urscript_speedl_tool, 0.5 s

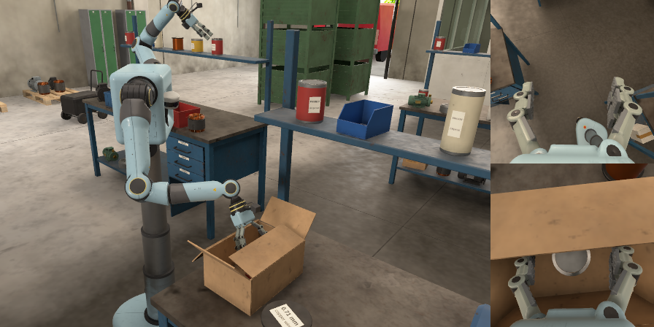R 52 776 1133, 42 80 -44, -72 0 -70, 104. L -208 132 2159, 66 69 30, 43 -2 -90, 104. Camera 914, 1 37 93, 100 -2 0

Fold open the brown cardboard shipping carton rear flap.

speedl(in_tool([0.149, -0.006, -0.034, 0.02, 0.09, -0.03]), a=5) # right
rq_move(0) # right
speedl(in_tool([0.000, 0.000, 0.000, 0.00, 0.00, 0.00]), a=5) # left
rq_move(0) # left
